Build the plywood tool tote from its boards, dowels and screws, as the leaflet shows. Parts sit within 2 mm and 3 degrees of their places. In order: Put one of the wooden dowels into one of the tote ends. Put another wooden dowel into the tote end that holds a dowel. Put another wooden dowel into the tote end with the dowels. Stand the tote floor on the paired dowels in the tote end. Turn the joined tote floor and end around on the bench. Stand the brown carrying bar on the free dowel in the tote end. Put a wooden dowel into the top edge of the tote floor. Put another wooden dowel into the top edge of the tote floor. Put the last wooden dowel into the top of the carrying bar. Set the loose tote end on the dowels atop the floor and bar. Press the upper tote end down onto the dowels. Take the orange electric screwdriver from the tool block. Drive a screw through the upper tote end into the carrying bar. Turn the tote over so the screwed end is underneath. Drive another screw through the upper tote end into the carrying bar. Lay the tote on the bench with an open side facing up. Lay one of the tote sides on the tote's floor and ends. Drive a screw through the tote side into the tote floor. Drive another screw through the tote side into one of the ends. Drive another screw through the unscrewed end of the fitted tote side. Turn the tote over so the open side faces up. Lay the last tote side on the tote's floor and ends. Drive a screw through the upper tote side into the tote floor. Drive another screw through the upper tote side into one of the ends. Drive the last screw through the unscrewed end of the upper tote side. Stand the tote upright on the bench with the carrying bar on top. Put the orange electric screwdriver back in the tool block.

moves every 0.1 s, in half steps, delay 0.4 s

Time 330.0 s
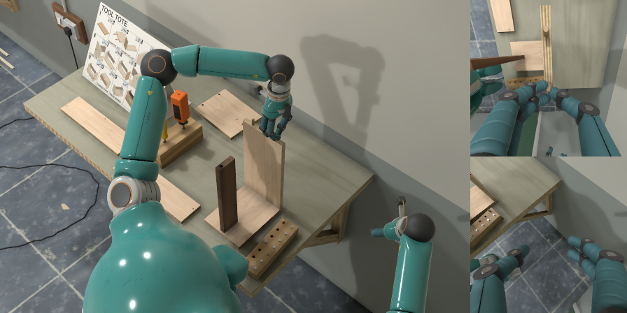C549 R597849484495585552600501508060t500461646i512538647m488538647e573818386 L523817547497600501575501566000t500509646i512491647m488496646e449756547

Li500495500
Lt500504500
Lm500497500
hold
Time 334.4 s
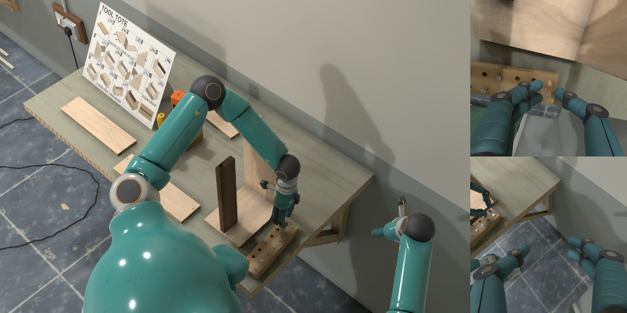C549 R597849484495585552600501508060t500461646i512538647m488538647e573817386 L529887524500600500556500583017t500518645i512483647m488483646e479778546

L500506500
hold
hold
hold
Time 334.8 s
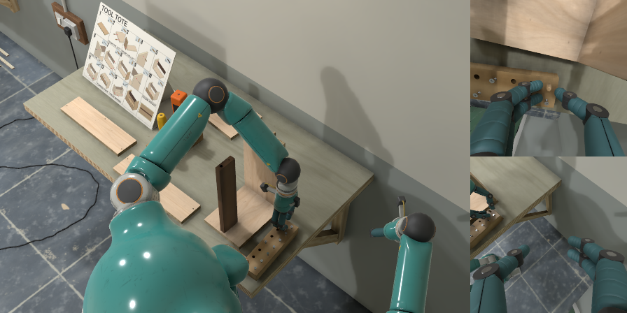C549 R597849484495585552600501508060t500461646i512538647m488538647e573817386 L530891524500600499556500583017t500518645i512483647m488483646e480780546

hold
L500500502t500495500i500504500m500504500
L500498502
Lt500495500i500504500m500504500
Lt500495500i500504500m500504500
Lt500495500i500504500m500504500
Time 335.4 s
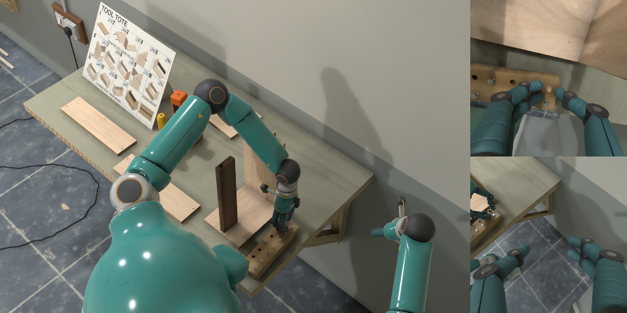C549 R597849483495585552600501508060t500461646i512538647m488538647e573817386 L529891524500600499556501583017t500518645i512484646m488484646e480780546

Lt500495500i500504500m500504500
Lt500495500i500504500m500505500
Lt500501500i500499500m500505500
Lt500499499i500501499m500502500
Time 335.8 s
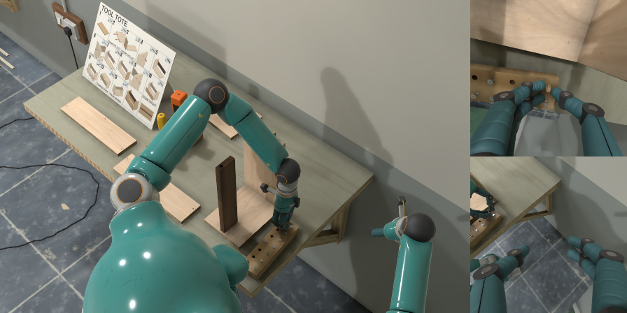C549 R597849484495585552600501508060t500461646i512538647m488538647e573817386 L530891524500600500556500583005t500511645i512488646m488488646e480780546

Lt500495498i500504499m500501499
Lt500494498i500505499
hold
Li500505498
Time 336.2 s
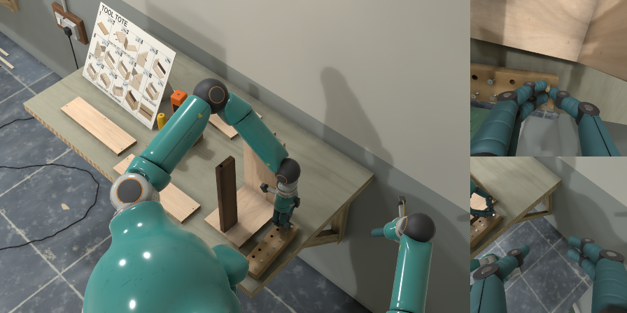C549 R597849484495585552600501508060t500461646i512538647m488538647e573817386 L530891524500600500556500583001t500509646i512489647m488494647e480780546

L500496498
L500490498
L500482500
L500474500500500502500
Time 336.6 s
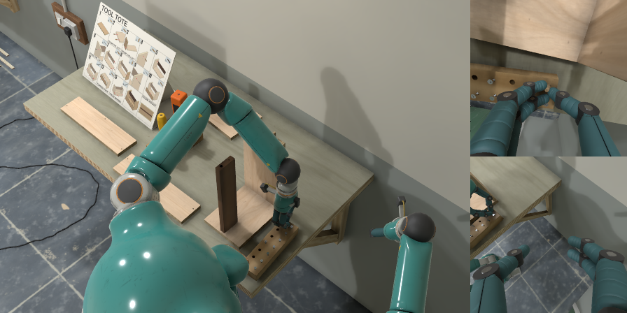C549 R597849484495585552600501508060t500461646i512538647m488538647e573817386 L530891524500600500556500583000t500507645i512490647m488494646e480780546

L498464496
L496458494498500504500
L488448490492504508500
L478442484486508512500
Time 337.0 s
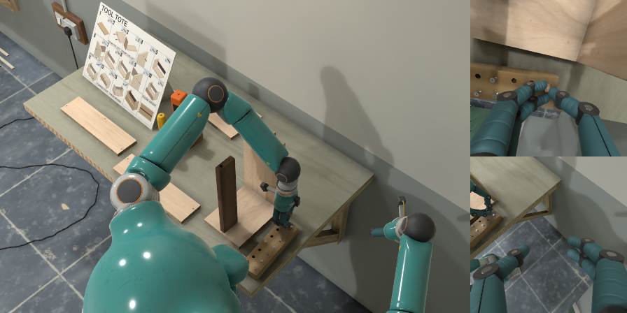C549 R597849484495585552600501508060t500461646i512538647m488538647e573817386 L529888524500600500556500583000t500507645i512490647m488494646e478778547

L470436479480510516500
L464430477476510518500
L462428479478510516500
L462426481484508514500
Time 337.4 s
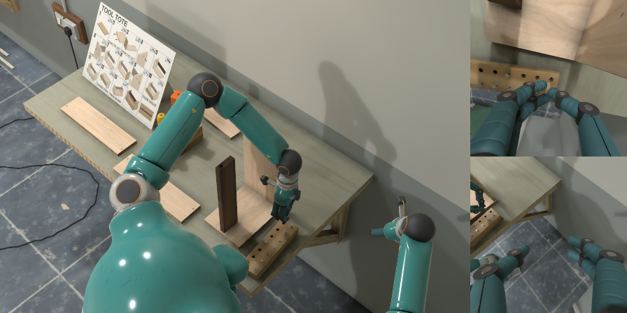C549 R597849483495585552600501508060t500461646i512538647m488538647e573817386 L528878523495600496558506582000t500507645i512490647m488494646e474774548

L462424487490506508500
L462422493494504504500
L462424495e452464499
L462422497e448464497
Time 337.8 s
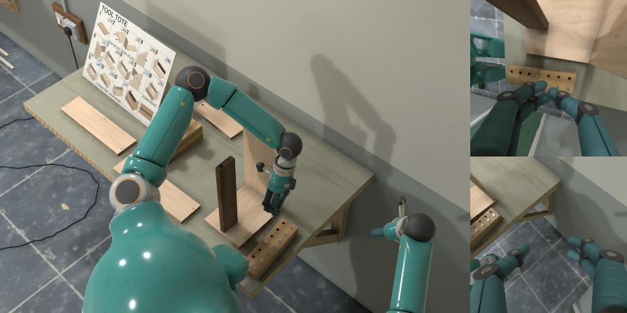C549 R597849484495585552600501508060t500461646i512538647m488538647e573817386 L520863518483597482562525575000t500507645i512490647m488494646e466771550

L462422499e444470499
L460420501502500498500e440472497
L456424503508498496500
L456424507512494492500
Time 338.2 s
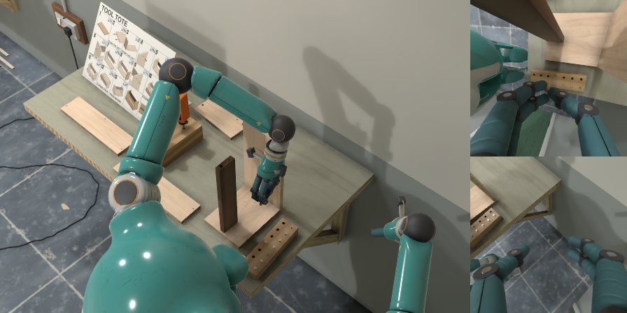C549 R597849484495585552600501508060t500461646i512538647m488538647e573818386 L511846516480596479563529572000t500507645i512490647m488494646e455764551

L454428511514492490500
L452428515516490488500
L452428515518490488500
L456436513518492488500
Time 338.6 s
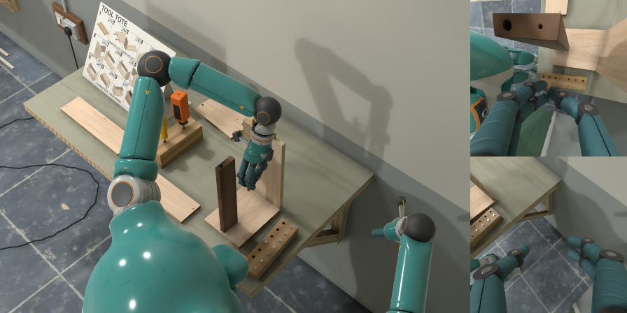C549 R597849484495585552600501508060t500461646i512538647m488538647e573817386 L503829517483597482562524574000t500507645i512490647m488494646e440758551

L464454511514492490500
L472476511510494492500t500497499i500506498
L484500506506496496500
L492516502
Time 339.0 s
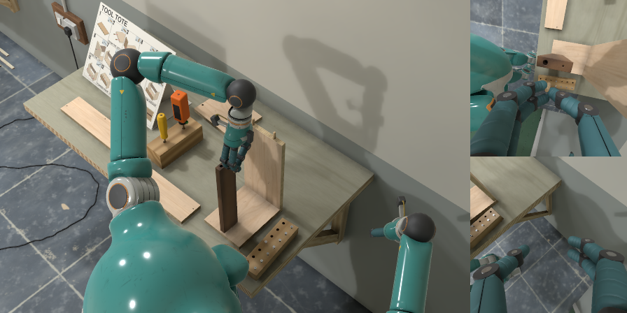C549 R597849484495585552600501508060t500461646i512538647m488538647e573817386 L493813520494600493559509581000t500507645i512490647m488494646e425758550

L498520502
L500516500
hold
L500502500502500500500
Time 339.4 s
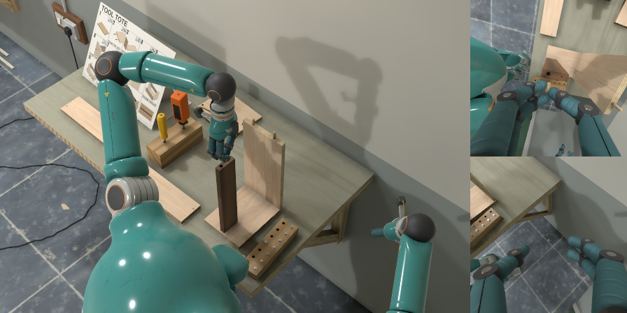C549 R597849484495585552600501508060t500461646i512538647m488538647e573817386 L488810522500600500556500583000t500507646i512490647m488494646e419760551

hold
hold
hold
L500502500498500500500
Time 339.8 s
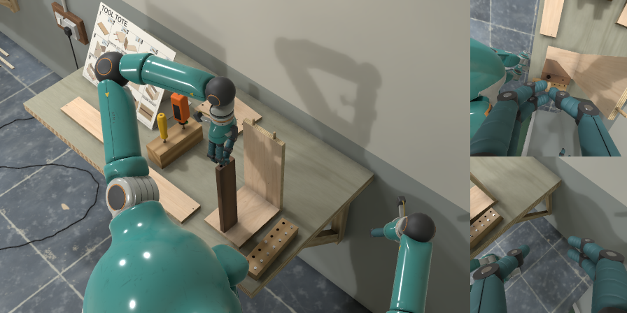C549 R597849484495585552600501508060t500461646i512538647m488538647e573817386 L488812522499600500556501583000t500507646i512490647m488494646e419760551

L500502502498500502500
L498504504498500504500
L496504504496500506500
L496506504496500506500
L496506502496500504500
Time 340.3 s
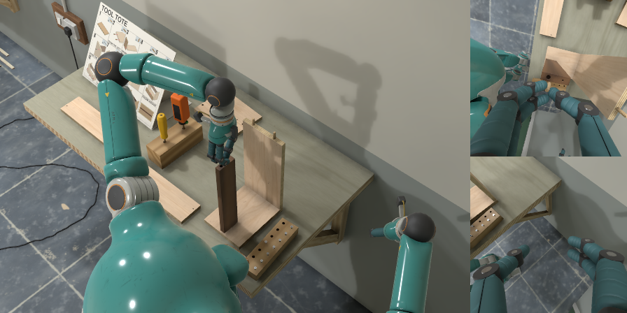C549 R597849484495585552600501508060t500461646i512538647m488538647e573817386 L488812522499600500556501583000t500507646i512490647m488494646e420760551

L498504502496500504500
hold
hold
hold
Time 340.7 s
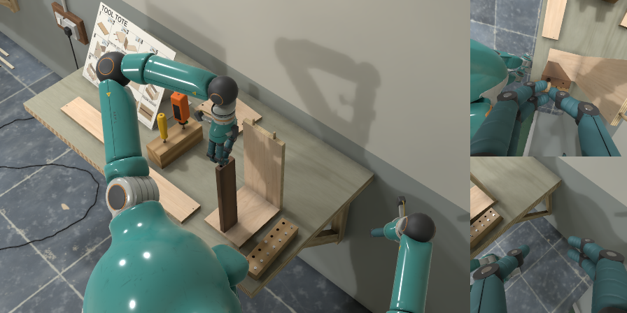C549 R597849484495585552600501508060t500461646i512538647m488538647e573817386 L487814523495600497555505583000t500507646i512490647m488494646e420761551

hold
L498500500
hold
L498502502
L496502502
L496502502
L498502502
L500504500
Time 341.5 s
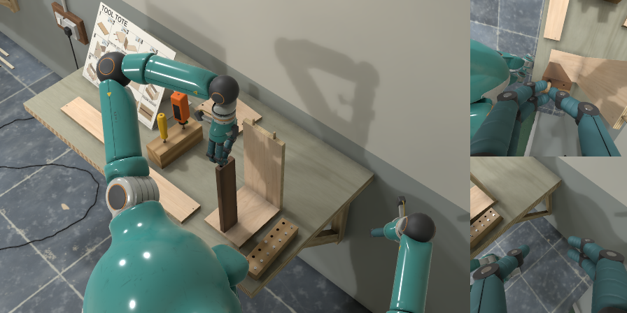C549 R597849484495585552600501508060t500461646i512538647m488538647e573817386 L486814523494600496555507583000t500507646i512490647m488494646e420761552

L500506498e502496496
L502506498e500494496
L502506500
L500504500
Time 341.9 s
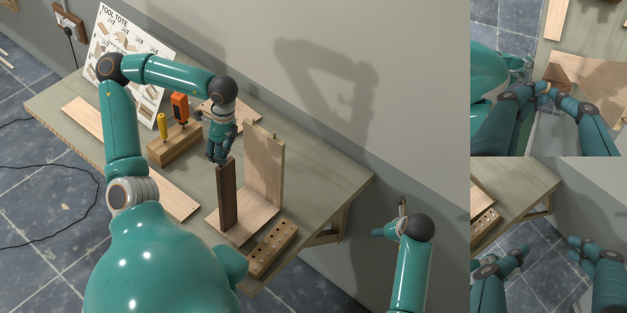C549 R597849484495585552600501508060t500461646i512538647m488538647e573817386 L486814523494600496555507583000t500507646i512490647m488494646e420761552

L500506500
hold
hold
hold
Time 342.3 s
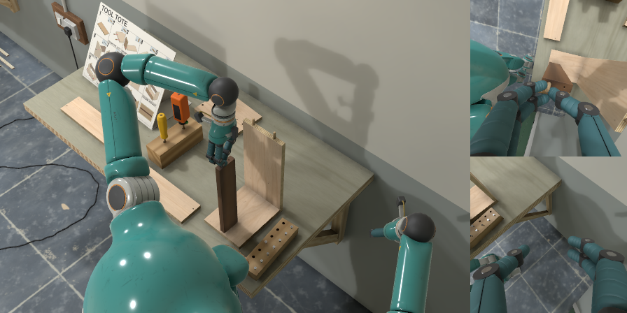C549 R597849484495585552600500508060t500461646i512538647m488538647e573817386 L486816523494600496555506583000t500507646i512490647m488494646e420761551

L500502500
hold
L500504500
hold
L498504500
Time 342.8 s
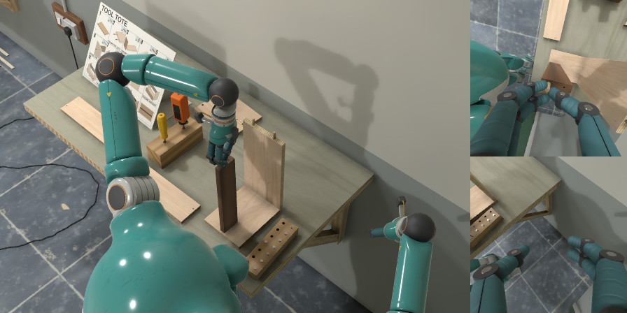C549 R597849484495585552600501508060t500461646i512538647m488538647e573817386 L486816523494600496555507583000t500508646i512490647m488494646e420761551

L498504500
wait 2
Lt500498500i500503499
Lt500501500i500501500
Lt500502500i500498500m500498500
L500502500t500503500i500497500m500497500
Lt500503500i500496500m500495500
Lt500509500i500492500m500491501
Li500495500
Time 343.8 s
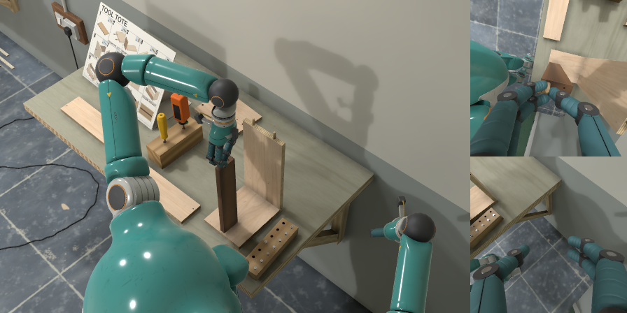C549 R597849484495585552600501508060t500461646i512538647m488538647e573818386 L486817523494600496555507583000t500509646i512490647m488494646e420761552

Lt500505500
Lm500497500
hold
Lt500500499m500499500
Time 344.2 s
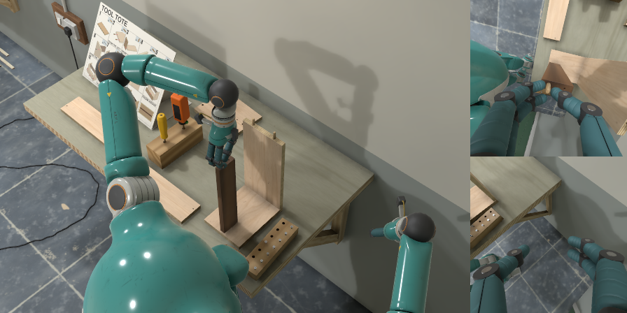C549 R597849484495585552600501508060t500461646i512538647m488538647e573817386 L486817523494600496555507583012t500515646i512484647m488487646e420761552

hold
L500498500
L500494500
L500486500
L502478502500502500500
L512476512500506500500
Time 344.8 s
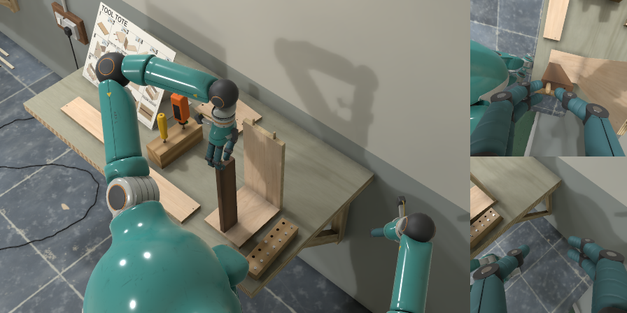C549 R597849484495585552600501508060t500461646i512538647m488538647e573817386 L486817523494600496555507583018t500518645i512483647m488483646e420761552

L525480527500512498500
L543492547502522498500
L561506565502530496500
L574516578502536496500e548496503
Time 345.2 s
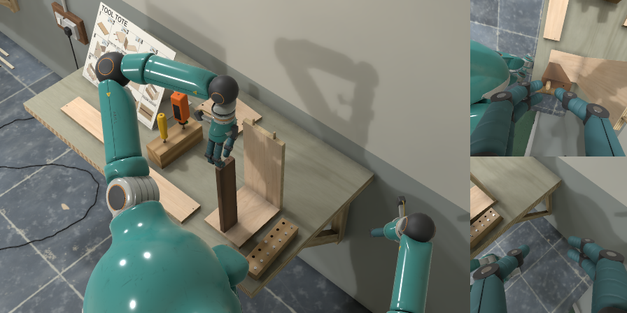C549 R597849483495585552600501508060t500461646i512538647m488538647e573817386 L487813524494600496557507582018t500518645i512483647m488483646e420760551

L578520586502538494500
L576520582502538494500
L568520573502534494500
L553516559502526494500
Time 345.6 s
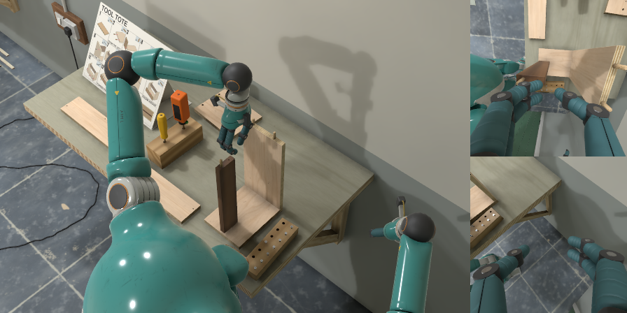C549 R597849484495585552600501508060t500461646i512538647m488538647e573817386 L499813537495600498573505568018t500518645i512483647m488483646e428760552

L535510537502518496500
L518506520502510498500
L506502508
hold
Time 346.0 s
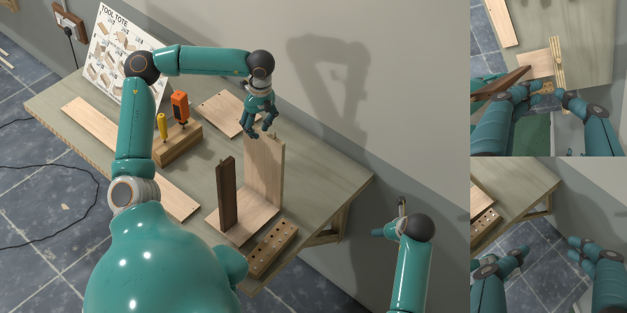C549 R597849484495585552600501508060t500461646i512538647m488538647e573817386 L514818553499600499587502549018t500518645i512483647m488483646e439762553

hold
B500500501
B501504510
B501511526
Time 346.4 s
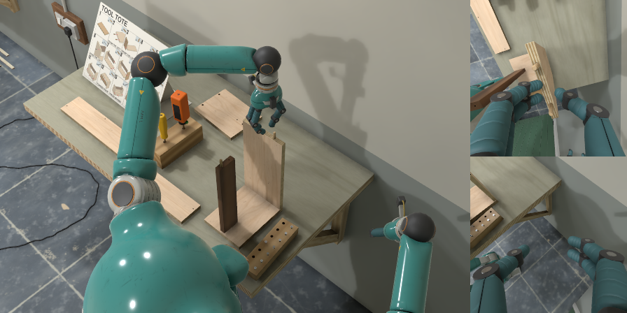C549 R597849484495585552600501508060t500461646i512538647m488538647e573817386 L516818555499600500589501545018t500518645i512483647m488483646e442762553

B502518544
B503523556
B503525561
B502524559
B502521551
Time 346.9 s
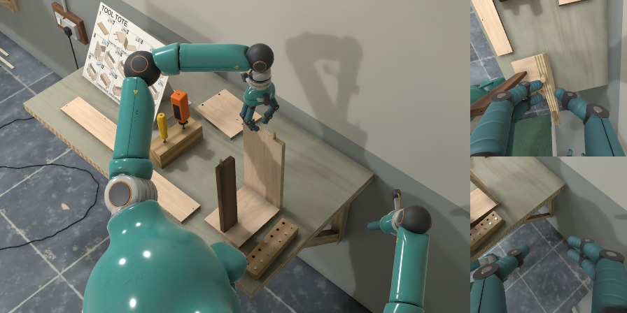C549 R592849497491585552599501515060t500461646i512538647m488538647e575817398 L506818562499600500586501551018t500518645i512483647m488483646e431762555

B502514535
B501507518
hold
hold
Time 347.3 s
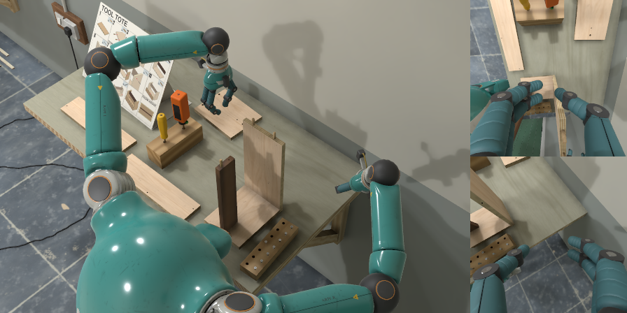C549 R573849529483585549595501532060t500461646i512538647m488538647e574817428 L477818579500600499576500565018t500518645i512483647m488483646e406762558

hold
hold
hold
hold
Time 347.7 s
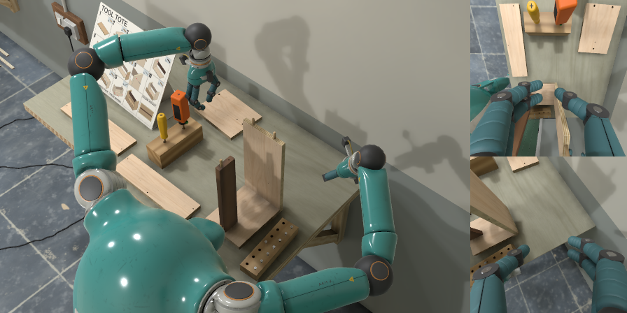C549 R570849533481585549594501535060t500461646i512538647m488538647e573817433 L473818580500600499574501568018t500518645i512483647m488483646e401762558

hold
hold
R500514500 L502512502498500502500e504518512
R500534502498500502500e514526504 L504530504e503546528
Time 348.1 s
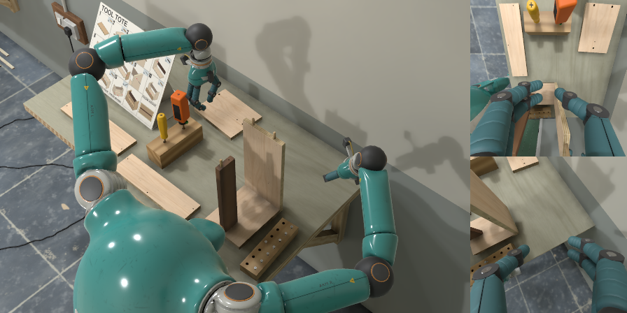C549 R570849534481585549594501535060t500461646i512538647m488538647e573817433 L472818581500600499574501568018t500518645i512483647m488483646e401762558

R502552502496500504500e526544505 L504548506496500502500e501574542
R502554502e532556503 L502552504498500502500e497588544
R500552500500500500500e530560499 L498552500e495592540
R500544498e526556499 L498546498e495586532
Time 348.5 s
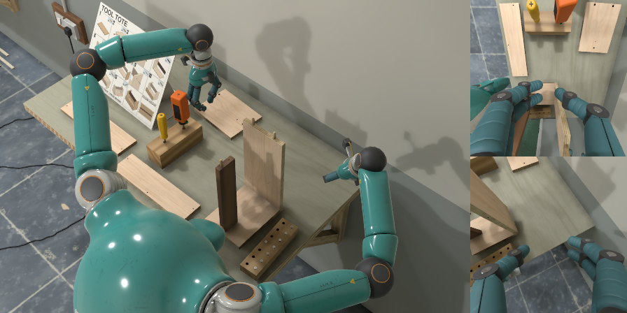C549 R570853533481585548594502535060t500461646i512538647m488538647e574820433 L473822581499600498574502568018t500518645i512483647m488483646e402767561

R500536498e522552502 L498540498e499578526
R500536498e518552502 L498538500e500574522
R500532500e516546502 L498536498e500568518
R500534500e514546502 L498536498500500500500e500566516
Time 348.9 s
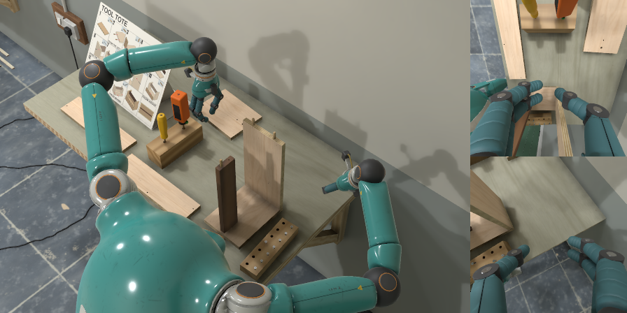C549 R570866534479586547594503535060t500461646i512538647m488538647e581833434 L473834581498600498574503568018t500518645i512483647m488483646e402786570

R500534500502500498500e512548502 L500534498502500498500e502564514
R500530500e510546502 L498532500e502562514
R500530500e510542502 L498532500e504558512
R500534500e508544504 L500536500500500500500e506562512
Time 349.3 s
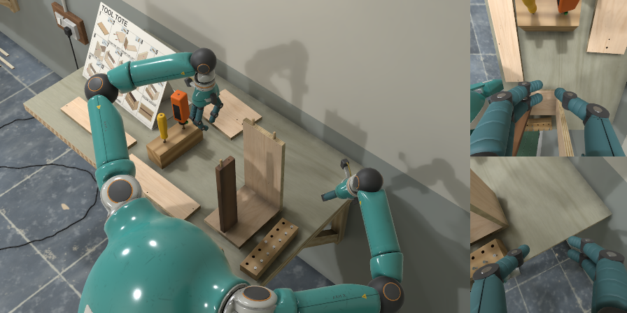C549 R570874533480586547594503535060t500461646i512538647m488538647e584844434 L473842581498600498574503568018t500518645i512483647m488483646e402801574

R500532500502500500500e508544502 L500534498e508564514
R500524500e508538502 L498528498e508562512
Re506528504 L498516498502500498500e510550512
R500502500500500498500 Le508530508
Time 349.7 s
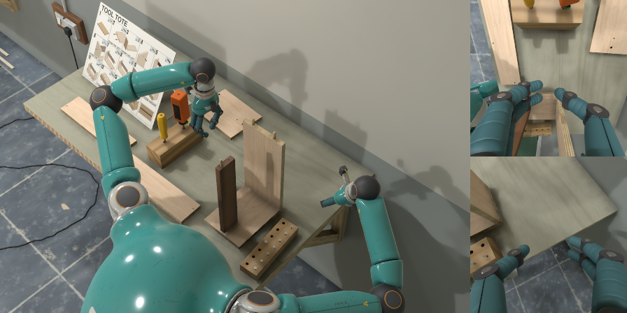C549 R570881533480586548594502535060t500461646i512538647m488538647e586854435 L473849581499600499574502568018t500518645i512483647m488483646e402814577

hold
R500502500
hold
L500502500
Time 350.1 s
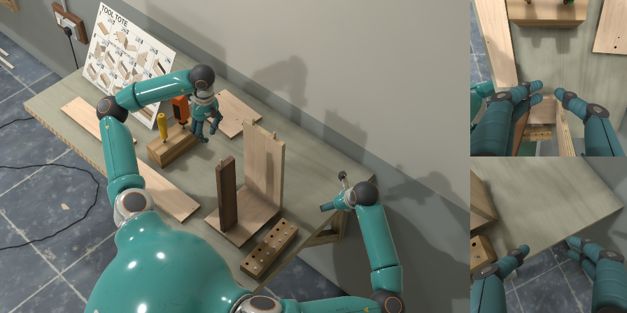C549 R570884534481585549594501535060t500461646i512538647m488538647e587859435 L472853581500600500573500568018t500518645i512483647m488483646e404825579

Lt500503501i500498500m500497501
Lt500520504i500480503m500479504
Lt500553500i500453500m500451501
Lt500569487i500431489m500428487
Lt500562477i500442484m500442483
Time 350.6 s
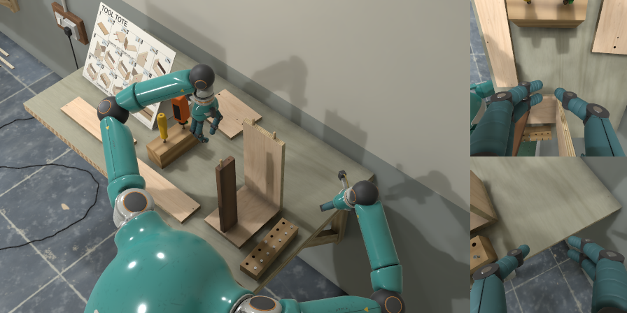C549 R570884534482585549594500535060t500461646i512538647m488538647e587859435 L472853581500600500574500568018t500518645i512483647m488483646e404825579

Lt500537479i500458480m500460480
Lt500515489i500479486m500481487
Lt500507494
hold
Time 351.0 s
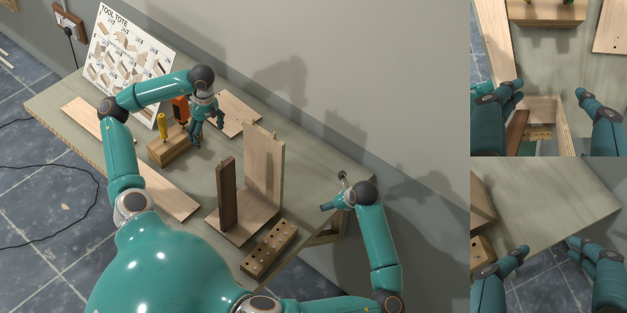C549 R570884534481585549594500535060t500461646i512538647m488538647e587859435 L472853581500600500574500568126t500577643i512428646m488425645e404825579

Lt500502498
L502498504t500495504i500506504m500505503
L504492512e508492500
L507482528498498500500t500495504i500506503m500505503e510482498
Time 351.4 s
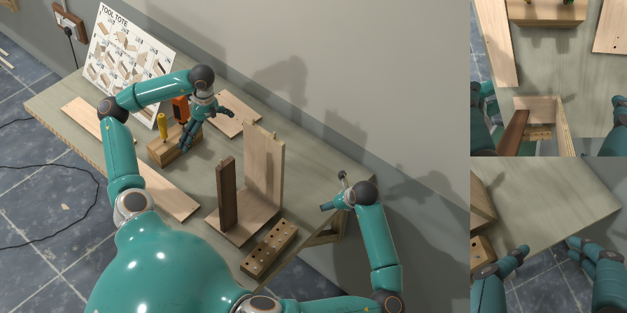C549 R570884533481585549594500535060t500461646i512538647m488538647e587859435 L472853581500600500574500568126t500601627i512399629m488399629e404825579

L511466550498496500500t500493506i500505503m500505503e518470496
L517452570498494500500i500504503m500505503e534460495
L522440586498494500500t500498501i500502501m500501500e552452495
L524442596498494500500t500496502i500505502m500503502e562448491
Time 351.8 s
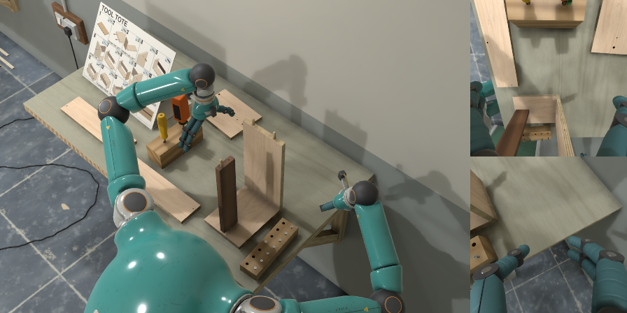C549 R570884534481585549594501535060t500461646i512538647m488538647e587859435 L473852582500600499573501568126t500598629i512404632m488403632e405823579

L524456596500494500500t500499501i500498499m500499500e570454491
L526482591500494500500t500496503i500499500m500502501e572466490
L528520587i500499500m500502501e568484495
L530552583t500501499
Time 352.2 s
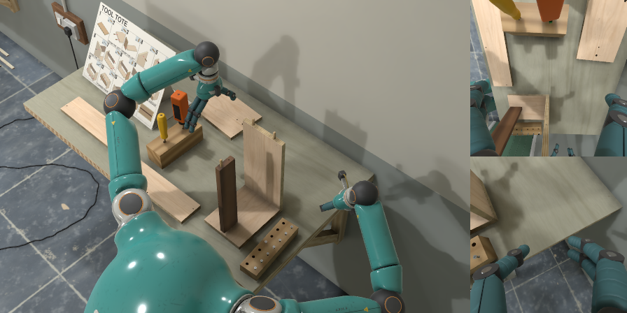C549 R570884534482585549594500535060t500461646i512538647m488538647e587859435 L477841598500600497571503571126t500593634i512408635m488407634e416813577

L534580577
L537596567i500501500
L541604555504504500500
L545606543506506500500
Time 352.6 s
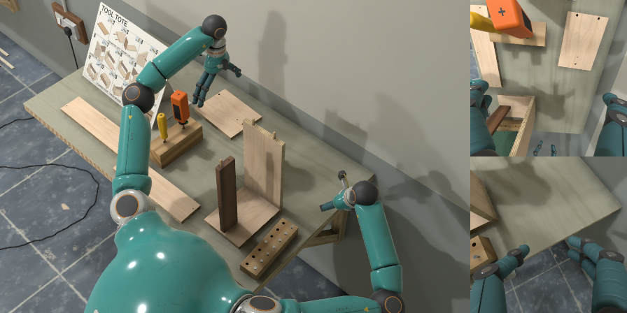C549 R570884533482585549594500535060t500461646i512538647m488538647e587859435 L482840617500600496568503573126t500589636i512408635m488409635e431810576

L545604527504508500500
L542600517504508500500
L532592511504508498500
L522580506
